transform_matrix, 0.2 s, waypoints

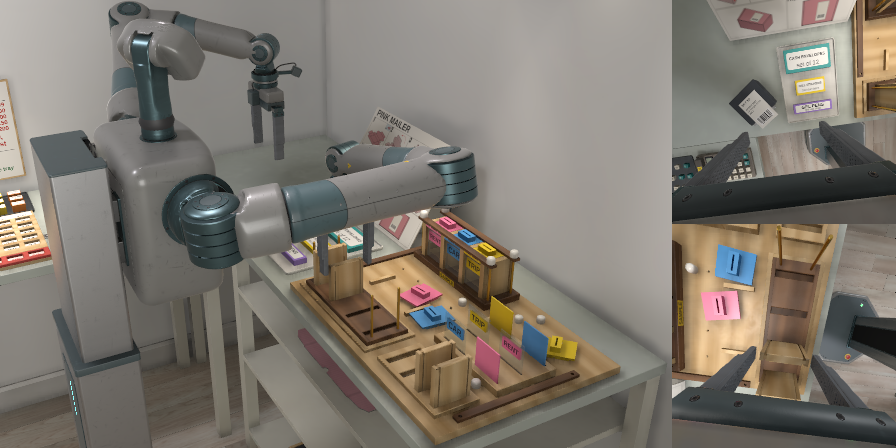R 459 20 123, 0 0 -100, -100 0 0, 101. L 456 445 269, 0 0 -100, 0 -100 0, 128. Base. Camera -306 -1423 1040, 41 80 -45, 89 -46 -1
right matrix: 0.002 -1.000 -0.003 0.459 -1.000 -0.002 0.002 0.020 -0.002 0.003 -1.000 0.123; gripper: 0.101
left matrix: 1.000 0.001 -0.002 0.456 0.001 -1.000 -0.002 0.445 -0.002 0.002 -1.000 0.269; gripper: 0.128
base: 0.000 0.000 0.000

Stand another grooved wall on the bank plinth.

right matrix: 0.011 -1.000 -0.001 0.458 -1.000 -0.011 0.004 0.015 -0.004 0.001 -1.000 0.157
left matrix: 1.000 0.001 -0.001 0.455 0.001 -1.000 -0.001 0.445 -0.001 0.001 -1.000 0.269
